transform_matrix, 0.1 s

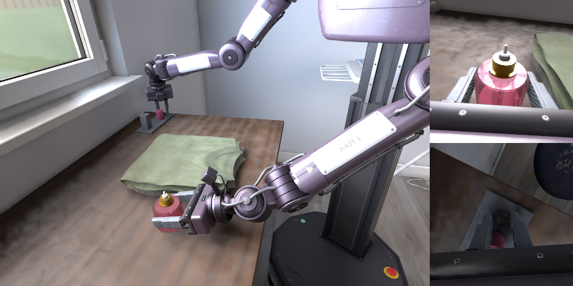R 248 -769 30, -10 -17 -98, -87 50 0, 26. L 591 -201 41, 52 -81 -25, -84 -54 0, 67. Base. Camera 772 209 449, -56 -67 -49, -74 67 -7
right matrix: -0.484 -0.869 -0.103 0.248 -0.852 0.495 -0.172 -0.769 0.201 0.005 -0.980 0.030; gripper: 0.026
left matrix: 0.140 -0.842 0.521 0.591 -0.213 -0.539 -0.815 -0.201 0.967 0.003 -0.255 0.041; gripper: 0.067
base: 0.000 0.000 0.000

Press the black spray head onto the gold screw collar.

right matrix: -0.485 -0.869 -0.102 0.248 -0.851 0.495 -0.176 -0.771 0.203 0.001 -0.979 0.023
left matrix: 0.138 -0.842 0.522 0.591 -0.214 -0.540 -0.814 -0.202 0.967 0.001 -0.254 0.041; gripper: 0.057
